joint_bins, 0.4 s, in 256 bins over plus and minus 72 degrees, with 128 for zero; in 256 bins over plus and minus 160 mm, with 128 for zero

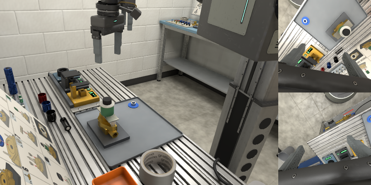R joints -38 139 36 130 -56 20 167, 411 -331 1130, 0 0 -100, 0 100 0, 110. L joints 115 -4 -118 79 -65 30 130, 551 7 1104, 0 0 -100, 69 72 0, 95. Torso joints 817. Base. Camera 655 653 1325, -28 -83 -48, -96 29 6

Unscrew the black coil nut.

128 128 128 128 128 128 128 255 136 128 113 134 146 134 55 196 129 128 128 128
